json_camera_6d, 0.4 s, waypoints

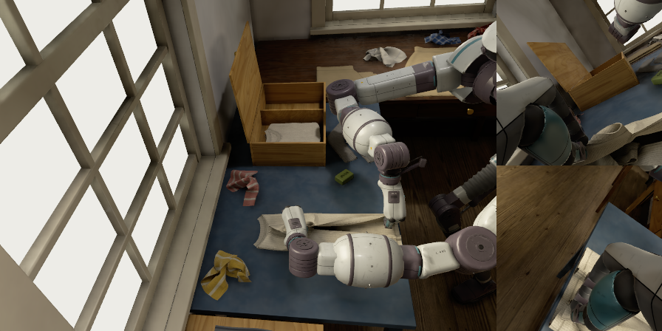R 490 181 1378, 16 49 86, -9 87 -48, 0, tips 20 49 153, 27 61 154, 6 60 154. L 148 198 1346, 0 27 96, 21 94 -26, 0, tips 18 -45 153, 27 -60 154, 6 -62 154. Base. Camera 1156, -11 -73 -67
{"right": {"position": [0.490, 0.181, 1.378], "rotation": [0.982, -0.003, -0.187, -0.088, 0.873, -0.479], "gripper": 0.000, "thumb": [0.020, 0.049, 0.153], "index": [0.027, 0.061, 0.154], "middle": [0.006, 0.060, 0.154]}, "left": {"position": [0.148, 0.198, 1.346], "rotation": [0.977, -0.206, 0.055, 0.213, 0.941, -0.262], "gripper": 0.000, "thumb": [0.018, -0.045, 0.153], "index": [0.027, -0.060, 0.154], "middle": [0.006, -0.062, 0.154]}, "base": [0.000, 0.000, 0.000]}

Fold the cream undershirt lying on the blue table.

{"right": {"position": [0.491, 0.193, 1.382], "rotation": [0.982, -0.002, -0.187, -0.084, 0.888, -0.452], "gripper": 0.001, "thumb": [0.024, 0.076, 0.142], "index": [0.029, 0.043, 0.146], "middle": [0.007, 0.051, 0.150]}, "left": {"position": [0.150, 0.230, 1.354], "rotation": [0.970, -0.227, 0.086, 0.241, 0.943, -0.229], "gripper": 0.000, "thumb": [0.024, -0.074, 0.143], "index": [0.029, -0.044, 0.147], "middle": [0.007, -0.054, 0.150]}, "base": [0.000, 0.000, 0.000]}
